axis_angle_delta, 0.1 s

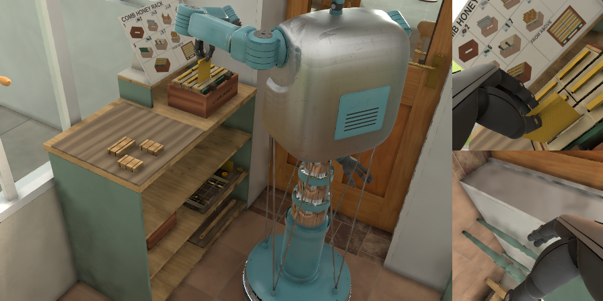R 60 -292 611, -85 -6 -52, 23 -93 -27, 96, tips 15 -12 123, 21 106 124, 4 106 125. L 580 204 1033, -2 6 -100, -82 -57 -2, 7, tips 15 -36 124, 24 -57 125, 7 -57 125. Base. Camera -1049 853 1822, 74 -34 -58, -40 -91 3

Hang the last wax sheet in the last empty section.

left position: 0.0 0.1 -0.3; rotation: -0.74 0.42 -0.53 0.1; gripper: 0.0; thumb: 0.1 -0.9 -0.3; index: -0.1 0.4 -0.1; middle: 0.0 0.5 -0.2
base: 0.0 0.0 0.0
